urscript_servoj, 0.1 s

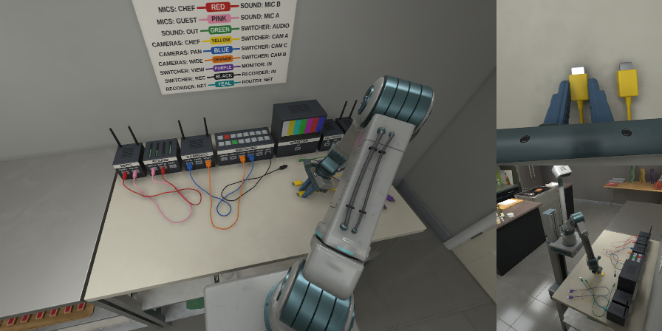R joints 41 46 8 108 21 43 -143, 458 -188 15, 0 42 -91, 100 0 0, 20. Torso joints 588. Base. Camera 1 134 738, 66 -13 -74, -20 -98 0
servoj([0.7215, 0.8069, 0.1357, 1.8822, 0.3738, 0.7515, -2.4977])
rq_move(209)
set_torso([0.588])
set_base([0.000, 0.000, 0.0000])

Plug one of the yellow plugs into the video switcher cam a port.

servoj([0.7199, 0.7838, 0.1339, 1.8894, 0.3695, 0.7678, -2.4879])
rq_move(255)
set_base([0.000, 0.000, -0.0002])
